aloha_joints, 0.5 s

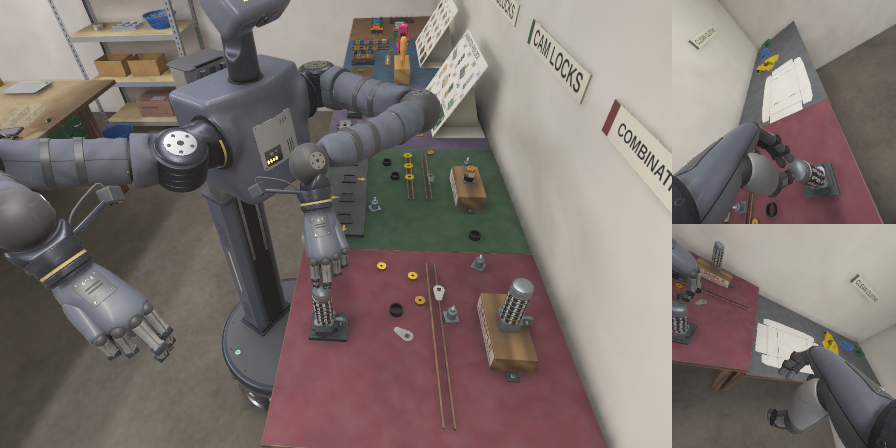R joints 64 124 -52 118 115 -60 -7, 330 -500 273, 0 0 -100, 100 10 0, 48, tips 15 15 124, 24 79 126, 6 79 125, -10 40 66, -21 39 59. L joints 93 -5 -88 101 60 -76 69, 401 -204 169, 0 0 -100, -76 65 0, 7, tips 15 -36 124, 23 -58 126, 6 -58 125, -10 -41 65, -22 -40 59. Torso joints 686. Camera 754 -576 753, -47 58 -66, 80 60 -5
[1.629, -0.079, -1.531, 1.764, 1.041, -1.334, 1.198, 0.08, 0.015, -0.036, 0.124, 0.023, -0.058, 0.126, 0.006, -0.058, 0.125, -0.010, -0.041, 0.065, -0.022, -0.040, 0.059, 1.110, 2.168, -0.900, 2.059, 1.999, -1.049, -0.115, 0.50, 0.015, 0.015, 0.124, 0.024, 0.079, 0.126, 0.006, 0.079, 0.125, -0.010, 0.040, 0.066, -0.021, 0.039, 0.059, 0.686]

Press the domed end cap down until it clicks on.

[1.656, -0.065, -1.510, 1.761, 1.077, -1.337, 1.176, 0.78, 0.015, -0.002, 0.124, 0.023, -0.091, 0.126, 0.006, -0.092, 0.125, -0.010, -0.040, 0.066, -0.021, -0.039, 0.060, 1.110, 2.169, -0.900, 2.061, 1.998, -1.048, -0.114, 0.51, 0.015, 0.015, 0.124, 0.024, 0.079, 0.126, 0.006, 0.079, 0.125, -0.010, 0.040, 0.066, -0.021, 0.039, 0.059, 0.686]
